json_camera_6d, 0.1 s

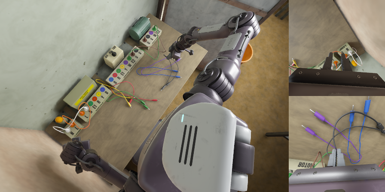R 169 -270 1155, -38 25 89, -16 93 -33, 3. L -324 245 840, -21 13 97, -97 12 -23, 24. Base. Camera 1939, 5 -25 -97
{"right": {"position": [0.169, -0.270, 1.155], "rotation": [0.913, 0.269, 0.308, -0.161, 0.929, -0.333], "gripper": 0.003}, "left": {"position": [-0.324, 0.245, 0.840], "rotation": [0.141, 0.985, -0.100, -0.966, 0.115, -0.229], "gripper": 0.024}, "base": [0.000, 0.000, 0.000]}

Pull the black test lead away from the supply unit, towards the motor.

{"right": {"position": [0.174, -0.290, 1.193], "rotation": [0.925, 0.231, 0.302, -0.143, 0.947, -0.288], "gripper": 0.000}, "left": {"position": [-0.324, 0.245, 0.840], "rotation": [0.141, 0.985, -0.100, -0.967, 0.115, -0.229], "gripper": 0.024}, "base": [0.000, 0.000, 0.000]}
